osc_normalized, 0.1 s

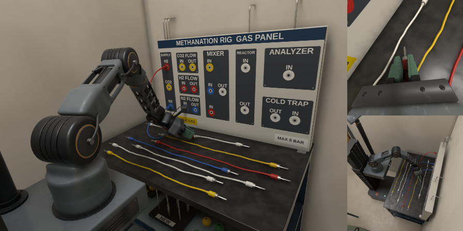R 620 27 37, 45 -66 -60, -83 -56 -1, 15. Base. Camera -157 -483 485, 74 57 -35, 58 -81 -10

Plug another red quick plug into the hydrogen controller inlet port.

[-0.015, 0.010, 0.112, -0.007, 0.002, 0.067, 0.99, 0.000, 0.000, 0.000]
